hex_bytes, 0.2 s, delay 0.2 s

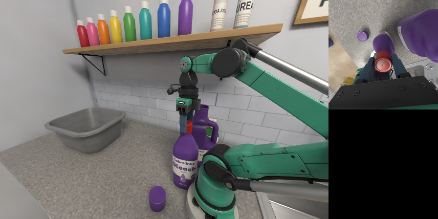R 70 171 306, 2 100 -2, 58 1 82, 35. Camera 427, 0 35 94, 100 0 0

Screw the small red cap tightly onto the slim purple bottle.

9CF7C47F17E5819667FBE
